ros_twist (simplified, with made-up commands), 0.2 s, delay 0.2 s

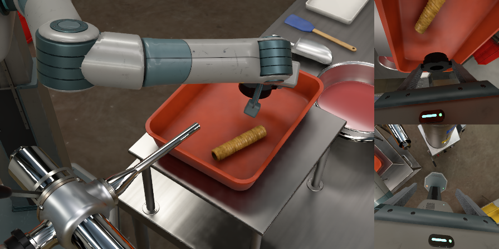R 362 28 367, 0 0 -100, 0 -100 0, 128. L 309 695 96, -61 9 -79, -27 -96 10, 90. Camera 1138 465 944, -65 6 -76, 11 99 -2

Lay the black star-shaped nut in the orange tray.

right_twist: {linear: {x: 0.000, y: 0.002, z: 0.000}, angular: {x: 0.00, y: 0.00, z: 0.00}}
right_gripper: {position: 0.128}
left_twist: {linear: {x: -0.004, y: 0.005, z: -0.108}, angular: {x: 0.02, y: 0.02, z: -0.02}}
left_gripper: {position: 0.081}
